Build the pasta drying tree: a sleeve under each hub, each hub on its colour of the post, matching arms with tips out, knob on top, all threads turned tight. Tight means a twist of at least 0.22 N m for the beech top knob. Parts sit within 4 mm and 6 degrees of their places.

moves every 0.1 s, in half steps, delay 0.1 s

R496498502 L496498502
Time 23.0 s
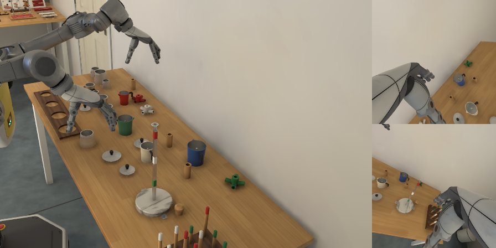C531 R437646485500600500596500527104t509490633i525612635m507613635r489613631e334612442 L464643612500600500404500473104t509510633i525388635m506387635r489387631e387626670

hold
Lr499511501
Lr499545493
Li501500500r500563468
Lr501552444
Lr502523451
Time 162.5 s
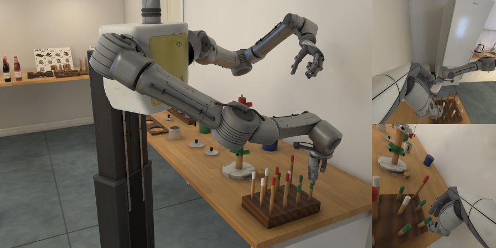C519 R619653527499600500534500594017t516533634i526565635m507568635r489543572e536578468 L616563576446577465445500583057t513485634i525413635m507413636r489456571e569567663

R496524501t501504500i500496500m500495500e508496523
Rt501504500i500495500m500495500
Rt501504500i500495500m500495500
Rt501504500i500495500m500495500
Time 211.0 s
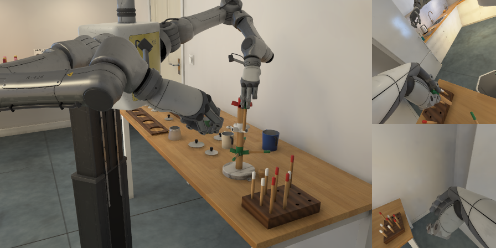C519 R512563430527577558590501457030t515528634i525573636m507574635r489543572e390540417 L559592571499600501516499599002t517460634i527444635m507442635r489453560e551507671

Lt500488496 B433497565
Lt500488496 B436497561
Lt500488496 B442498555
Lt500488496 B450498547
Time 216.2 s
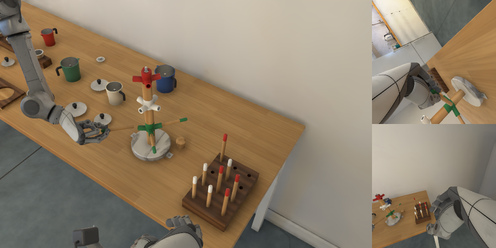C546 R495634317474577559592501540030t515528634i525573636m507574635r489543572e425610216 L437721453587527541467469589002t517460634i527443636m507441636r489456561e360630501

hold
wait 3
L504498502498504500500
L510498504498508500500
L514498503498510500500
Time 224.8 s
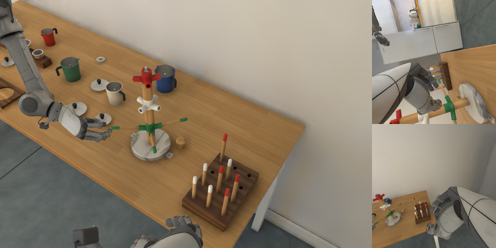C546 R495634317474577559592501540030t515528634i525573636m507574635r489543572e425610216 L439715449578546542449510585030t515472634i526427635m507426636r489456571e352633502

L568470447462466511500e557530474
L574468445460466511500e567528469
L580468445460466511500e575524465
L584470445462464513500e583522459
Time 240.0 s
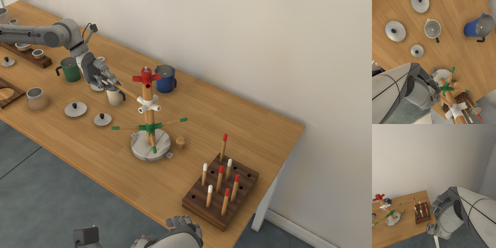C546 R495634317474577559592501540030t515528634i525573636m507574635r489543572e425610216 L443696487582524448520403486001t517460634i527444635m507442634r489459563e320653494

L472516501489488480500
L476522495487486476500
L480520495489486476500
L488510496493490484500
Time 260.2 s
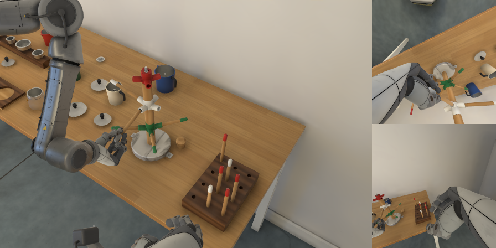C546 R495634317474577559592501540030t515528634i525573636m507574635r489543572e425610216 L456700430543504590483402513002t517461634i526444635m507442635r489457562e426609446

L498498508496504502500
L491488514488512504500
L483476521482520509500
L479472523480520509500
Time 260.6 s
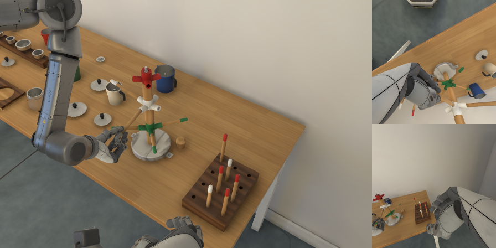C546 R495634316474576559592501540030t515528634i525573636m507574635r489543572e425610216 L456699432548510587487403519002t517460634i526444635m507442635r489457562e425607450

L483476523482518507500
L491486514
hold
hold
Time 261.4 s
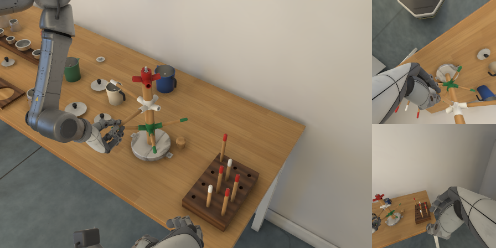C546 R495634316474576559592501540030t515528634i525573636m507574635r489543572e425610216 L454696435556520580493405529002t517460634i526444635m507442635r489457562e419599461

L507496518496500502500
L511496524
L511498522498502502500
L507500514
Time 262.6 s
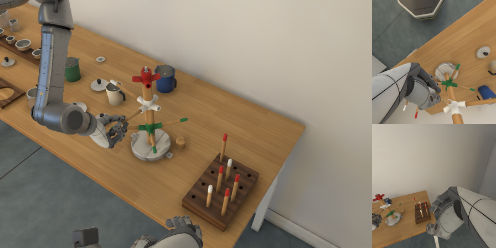C546 R495634317474577559592501540030t515528634i525573636m507574635r489543572e425610216 L457696439557523579495405531004t516462634i527443635m507442636r489458562e417597464

Lt500500499i500499500m500499500
L496498500t500501500i500499500m500498500
Lt499505500i500495500m500494500
Lt499508500i501486500m500488499r500500504
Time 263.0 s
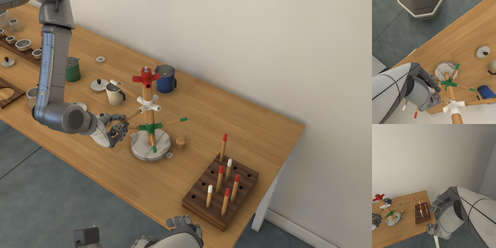C546 R495634317474577559592501540030t515528634i525573636m507574635r489543572e425610216 L457696440557523579495405531007t516463634i527441635m507440635r489457562e417597464

Lt498510500i499485500m500487500r500501506
Li499490500r500500506
Lt499503500m500497500r500499505
Lt500500501
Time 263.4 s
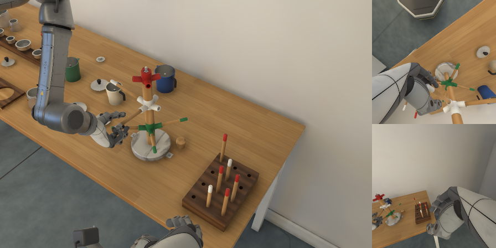C546 R495634317474577559592501540030t515528634i525573636m507574635r489543572e425610216 L457696440557523579495405531031t515473634i526426635m507426635r489457568e417597464

L490496490t500499500
L477492473t500499500r500500501
L462488451
L454484436498498502500e524502457
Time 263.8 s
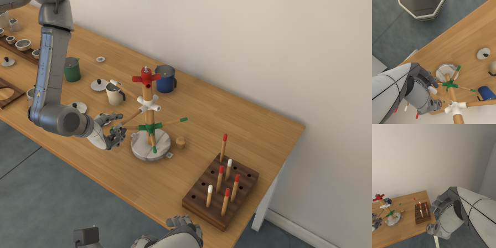C546 R495634317474577559592501540030t515528634i525573636m507574635r489543572e425610216 L454695436557523579495405531030t515472634i526426635m507426635r489456571e417597463

L460484443494496508500
L479486471487492519500
L494486494477492527500
L500484506473492527500
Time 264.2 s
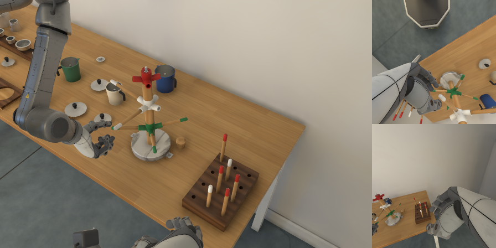C546 R495634316474576559592501540030t515528634i525573636m507574635r489543572e425610216 L448692426552533579502407537030t515472634i526426635m507426635r489456571e420595458

L500482508473494527500
L496480506471496527500
L492476502471498525500
L486474503469500523500
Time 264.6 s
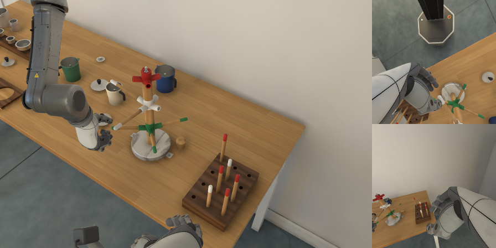C546 R495634317474577559592501540030t515528634i525573636m507574635r489543572e425610216 L447690427540557572518418555030t515472634i526426635m507426635r489456571e414587467

L480472503469500523500
L474470505469502523500
L468472505469504521500
L464472503469506521500
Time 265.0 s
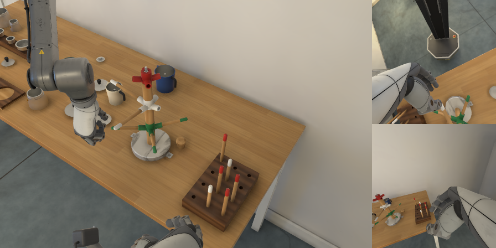C546 R495634317474577559592501540030t515528634i525573636m507574635r489543572e425610216 L443685426530577556530436571030t515472634i526426635m507426635r489456571e405579475

L462472501469506521500
L460472499469508521500
L460474499471510521500
L462478499471510521500
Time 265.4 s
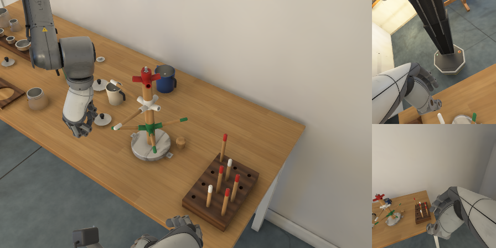C546 R495634317474577559592501540030t515528634i525573636m507574635r489543572e425610216 L435680425521591536542459581030t515472634i526426635m507426635r489456571e395575482

L466482501471512523500e473520527
L468484501471512523500e477526525
L474486501473512521500e485532521
L482492501475512519500e493536516
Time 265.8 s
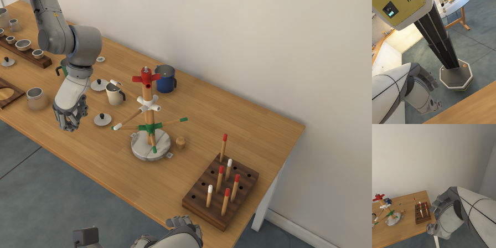C546 R495634317474577559592501540030t515528634i525573636m507574635r489543572e425610216 L429676424510599514553483583030t515472634i526426635m507426635r489456571e388577488

L488496502479512515500
L494498502486508511500
L496500502492504506500
L496500502
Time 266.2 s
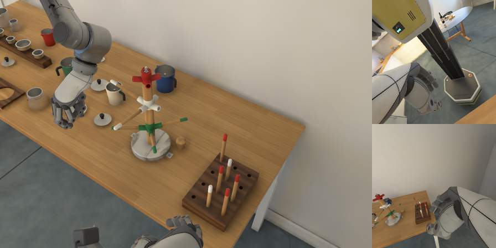C546 R495634317474577559592501540030t515528634i525573636m507574635r489543572e425610216 L427676424501600501559499580030t515472634i526426635m507426635r489456571e386583491

hold
hold
hold
B502500498
B507500493
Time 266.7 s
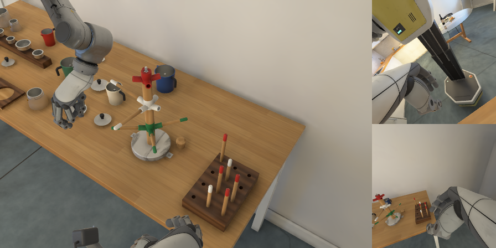C546 R495634317474577559592501540030t515528634i525573636m507574635r489543572e424610216 L427676424500600500560500580030t515472634i526426635m507426635r489456571e386584491

B516500486
B525499478
B533498470
B540498463
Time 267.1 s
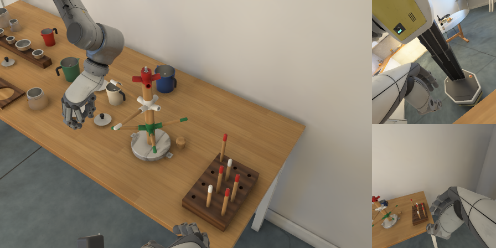C546 R499633313477577560593500536030t515528634i525573636m507574635r489543572e425610216 L436676423501600500563500577030t515472634i526426635m507426635r489456571e397585492

B547498458
B551498454
B555497451
B557496448
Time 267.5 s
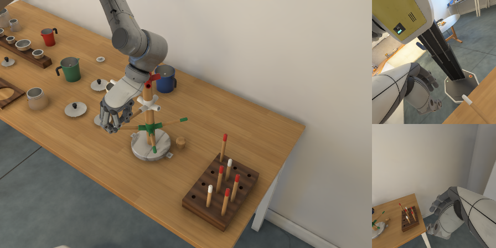C546 R512634302484577562597501524030t515528634i525573636m507574635r489543572e426610215 L463676419500600500572500569030t515472634i526426635m507426635r489456571e430585493

B558496447
B557497448
B555497450
B551497453
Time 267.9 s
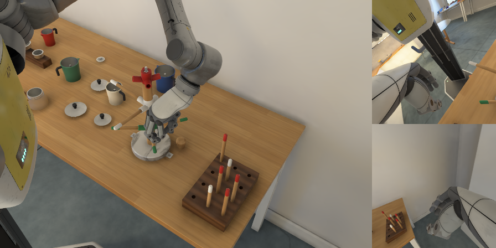C546 R525634287494577564600501509030t515528634i525573636m507574635r489543572e426610214 L494676410500600500582500557030t515472634i526426635m507426635r489456571e472584488

B546497457
B541498463
B534499469
B526499476
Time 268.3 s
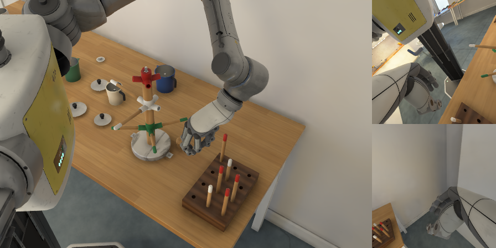C546 R533634274501577564600501497030t515528634i525573636m507574635r489543572e426610213 L517676400500600500588500547030t515472634i526426635m507426635r489456571e506584479

B518499484
B509500492
hold
hold
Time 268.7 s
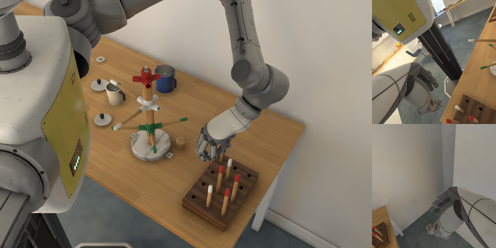C546 R536634269504577564600501493030t515528634i525573636m507574635r489543572e426610212 L525676396500600500590500544030t515472634i526426635m507426635r489456571e520584475

hold
hold
hold
L504530500
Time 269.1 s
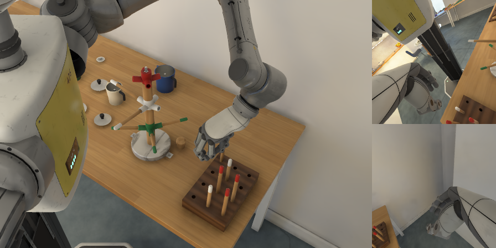C546 R535634270504577564600501493030t515528634i525573636m507574635r489543572e426610212 L524676396500600500590500544030t515472634i526426635m507426635r489456571e520584474

L504560500
L502590502e519556481
L504602504e519566479
L502604506e515568481
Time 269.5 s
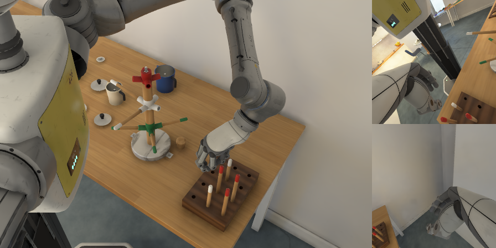C546 R535634270504577564600501493030t515528634i525573636m507574635r489543572e427610212 L525690396500600500590500544030t515472634i526426635m507426635r489456571e522592472

L500592506e511562484
L498568504e508546488
L498542504e504528494
L498520504
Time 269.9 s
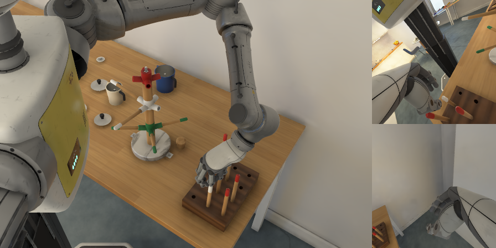C546 R536634269504577564600501493030t515528634i525573636m507574635r489543572e427610212 L526707396500600500590500544030t515472634i526426635m507426635r489456571e525604469

hold
hold
hold
L496520504500498500500t500499500i500502500m500501500
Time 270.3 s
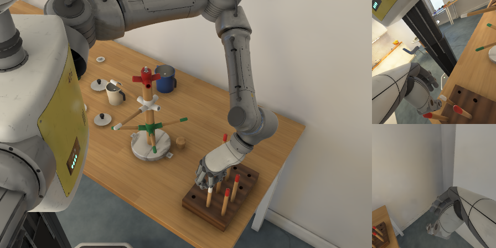C546 R535634269504577564600501493030t515528634i525573636m507574635r489543572e426610212 L526708396500600500590500544030t515472634i526426635m507426635r489456571e525606469

L496542506t501495500i500505500m500504500
L494554506i500505500
L496552504t501496500i500505500m500504500e503538486
L498548502t501497500i500505500m500504500e503532486
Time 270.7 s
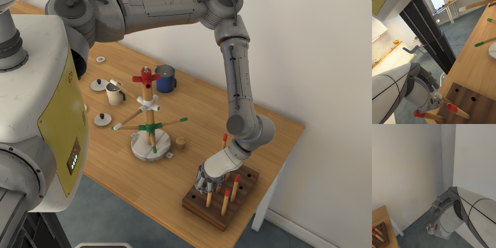C546 R535634270504577564600501493030t515528634i525573636m507574635r489543572e427610212 L526717397500600500590500545022t516468634i526431635m507430635r489456571e525611468

L498542500t501497500i500505500m500504500e502532488
L498524502t501497500i500506500m500504500e500520494
Lt501496500i500506500m500504500e500506498
L498500502i500506500m500504500
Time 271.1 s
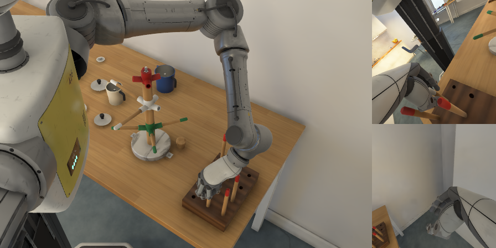C546 R535634269504577564600501493030t515528634i525573636m507574635r489543572e427610212 L526724397500600500590500545012t516465634i526437636m507435635r489456571e525617466

Lt501496500i500506499m500504500
Lt501496500i499505499m500504500
L498494502t500501500i499503500m500505500
L498474502t500497499i499501500m500501499
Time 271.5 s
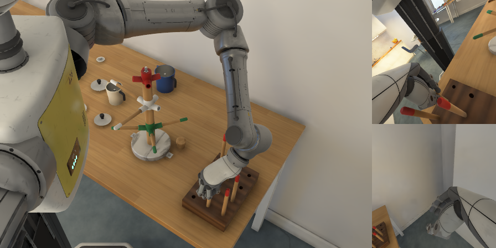C546 R535634269504577564600501493030t515528634i525573636m507574635r489543572e427610212 L526724397500600500590500544004t517462635i526443635m507439635r489456571e525617466

L498446502t501491497i499503499m500502498r500500498
L498416502t502484495i499505498m500504497r500500497e499444514
L498396504t501486495i499505497r500500497e497426516
L498386502t501488496i498506497m499507497r500500497e493424518
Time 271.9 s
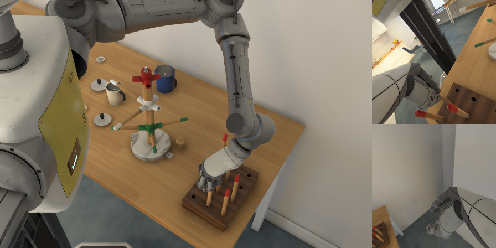C546 R535634270504577564600501493030t515528634i525573636m507574635r489543572e427610212 L526712397500600500590500544002t517459633i526444635m507439635r489456569e525610468

R496498502 L496390504502498502500t500489497m499508497r500500497e489430518
L491420514512492506500t500489496r500500497e494440504
L483456529526484507500t500489496r500499497
L474486551536478509500t500489496r500499497
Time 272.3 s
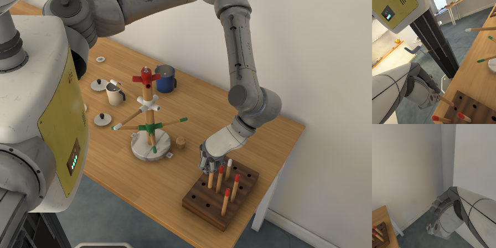C546 R535634269504577564600501493030t515528634i525573636m507574635r489543572e427610212 L525693399499600505588499548001t517458633i525445635m506439635r489456565e523595472

L465500571538476509500t500489496m500508496r500499497
L461504586538474511500t500489496r500499497e489478514
L459506590538472513500t499489496e490480510
L465506583538472513500t499489496r500499499
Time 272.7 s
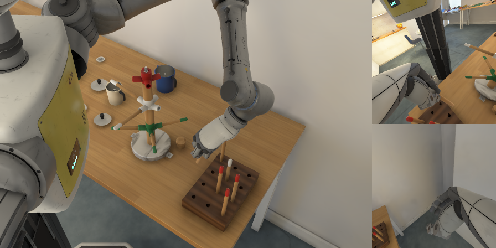C546 R535634269504577564600501493030t515528634i525573636m507574635r489543572e427610212 L517692414489595531578490561001t517459633i525445635m506439635r489455561e521588474

L471508575538472513500t499489496r500499499
L478508565540474512500t499489496
L486508557538474513500t499489496
L492508546538474513500t499489497i499504499e513508479
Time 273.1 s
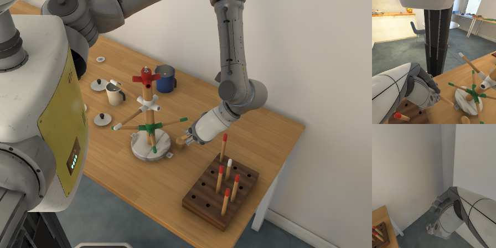C546 R535634270504577564600501493030t515528634i525573636m507574635r489543572e427610212 L511694430472581551567478571001t517459633i525445635m506439635r489454560e520586475

L495510538539472515500t499489496e517512473
L499510528539474515500t498489496e523518463
L501510522539476517500t498489496e523524463
L505510514539476517500t498489496e524532459
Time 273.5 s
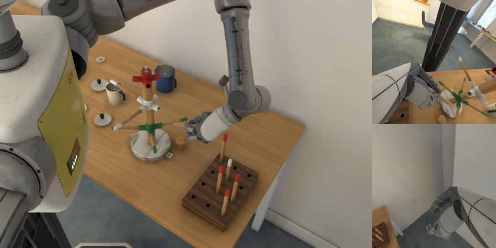C546 R535634270504577564600501493030t515528634i525573636m507574635r489543572e427610212 L510695438453561563555465575001t517459633i525445635m506439635r489454560e523588471

L506512510539476517500t498489496e521546467
L506514508539478517500t498489496e515558477
L504514506539478517500t498489496m500508496e515558475
L502516504539480519500t498489496e511564478
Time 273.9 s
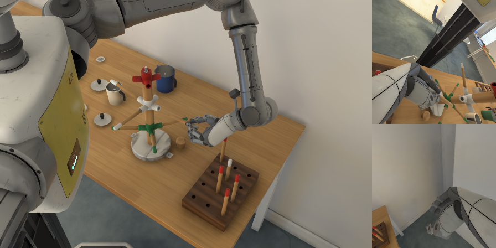C546 R535634269504577564600501493030t515528634i525573636m507574635r489543572e427610212 L511697439436536568548451572001t517459633i525445635m506439635r489454560e526597465

L502516504539480519500t497489496e509564476
L498516504537484519500t497489496e507562476
L496512506531486517500t497489496e503552482
L492512506523490513500t497489496e498546494
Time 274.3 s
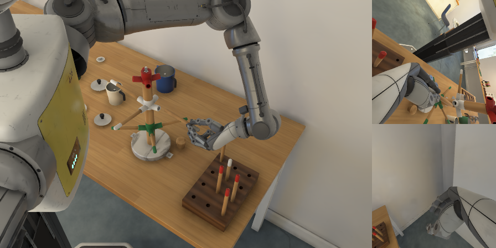C546 R535634270504577564600501493030t515528634i525573636m507574635r489543572e426610212 L511699440424508564547439564001t517459634i525445635m506439635r489454560e528609461

L494506506516494507500t497489496e496532500
L494504504508498504500t497489496
Lt497489496
Lt497489496
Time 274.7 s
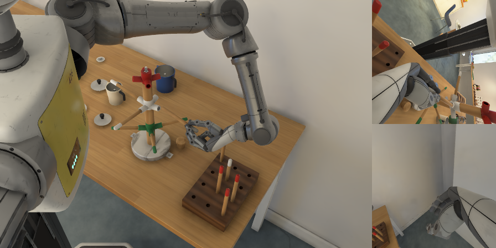C546 R535634270504577564600501493030t515528634i525573636m507574635r489543572e426610212 L510700440421498561548435560001t517459634i525445635m506439635r489454560e528616460

Lt496489496
Li500504499r500502501
Lm500505498
hold
Lr500501501
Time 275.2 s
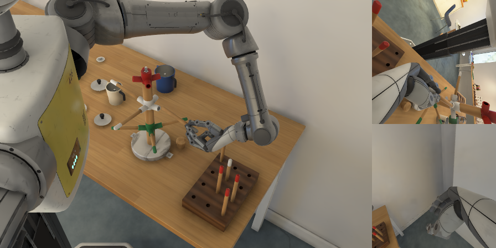C546 R535634269504577564600501493030t515528634i525573636m507574635r489543572e426610212 L510700440421498561548435560000t517459633i526446635m507439635r489455561e528616460

L498498502t502491497i499502499m500506497r500501501
Lr500501501
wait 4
L506498498
L512496492
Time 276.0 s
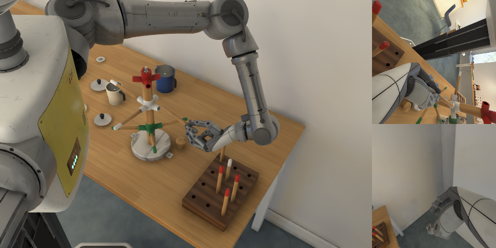C546 R535634269504577564600501493030t515528634i525573636m507574635r489543572e426610212 L510699440421498561548435560000t517458633i526446635m507438635r489457562e528615460

L516498489500498502500
L516500491502498502500
L510502496502498502500
hold
